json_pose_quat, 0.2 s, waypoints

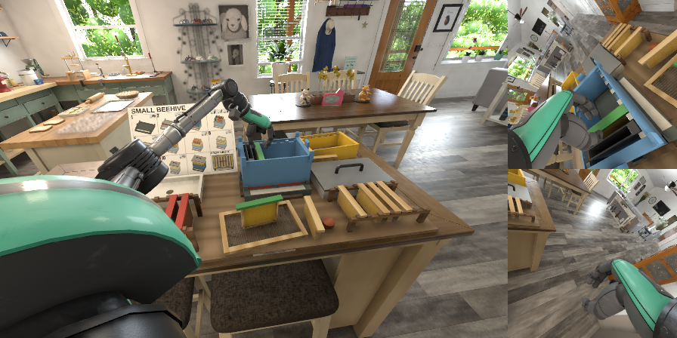R 382 -404 1271, -1 0 -100, 100 0 -1, 28, tips 15 26 124, 24 68 126, 6 68 125, -10 40 66, -21 39 60. L 553 509 1092, 10 14 -98, -79 61 0, 29, tips 15 -24 125, 24 -68 126, 7 -68 126, -10 -43 57, -22 -42 52. Base. Head 45 32. Camera 82 63 1418, 58 59 -55, 70 -71 -3
{"right": {"position": [0.382, -0.404, 1.271], "rotation": [0.003, -0.708, -0.706, 0.002], "gripper": 0.028, "thumb": [0.015, 0.026, 0.124], "index": [0.024, 0.068, 0.126], "middle": [0.006, 0.068, 0.125], "ring": [-0.010, 0.040, 0.066], "little": [-0.021, 0.039, 0.060]}, "left": {"position": [0.553, 0.509, 1.092], "rotation": [0.078, -0.439, 0.894, 0.040], "gripper": 0.029, "thumb": [0.015, -0.024, 0.125], "index": [0.024, -0.068, 0.126], "middle": [0.007, -0.068, 0.126], "ring": [-0.010, -0.043, 0.057], "little": [-0.022, -0.042, 0.052]}, "base": [0.000, 0.000, 0.000], "head": [0.777, 0.558]}

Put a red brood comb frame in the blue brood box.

{"right": {"position": [0.382, -0.405, 1.271], "thumb": [0.014, 0.025, 0.124], "index": [0.024, 0.067, 0.125], "ring": [-0.010, 0.040, 0.065]}, "left": {"position": [0.553, 0.509, 1.110], "rotation": [0.078, -0.436, 0.896, 0.039], "gripper": 0.026, "thumb": [0.015, -0.025, 0.125], "index": [0.024, -0.067, 0.126], "middle": [0.007, -0.067, 0.126], "ring": [-0.010, -0.041, 0.060], "little": [-0.021, -0.040, 0.056]}, "base": [0.000, 0.000, -0.001]}
